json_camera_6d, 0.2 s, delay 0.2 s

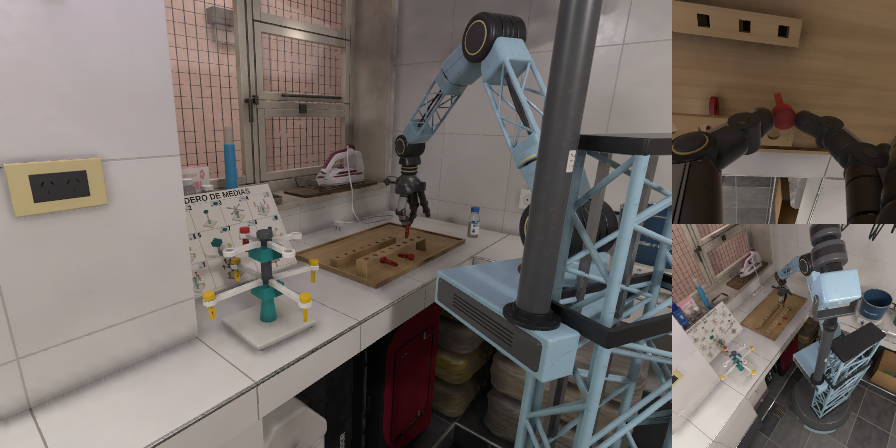R 272 -16 1462, 4 94 33, 62 -28 73, 17, tips 0 -21 175, 30 109 169, 0 20 178, -30 106 172. Base. Camera 503, 1 -96 -27
{"arm": {"position": [0.272, -0.016, 1.462], "rotation": [-0.781, -0.177, 0.599, 0.623, -0.279, 0.731], "gripper": 0.017, "thumb": [0.000, -0.021, 0.175], "index": [0.030, 0.109, 0.169], "middle": [0.000, 0.020, 0.178], "ring": [-0.030, 0.106, 0.172]}, "base": [0.000, 0.000, 0.000]}

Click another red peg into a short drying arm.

{"arm": {"position": [0.272, -0.038, 1.456], "rotation": [-0.781, -0.174, 0.599, 0.623, -0.277, 0.732], "gripper": 0.003, "thumb": [0.000, -0.004, 0.168], "index": [0.030, 0.106, 0.171], "middle": [0.000, -0.009, 0.165], "ring": [-0.030, 0.108, 0.171]}, "base": [0.000, 0.000, 0.000]}
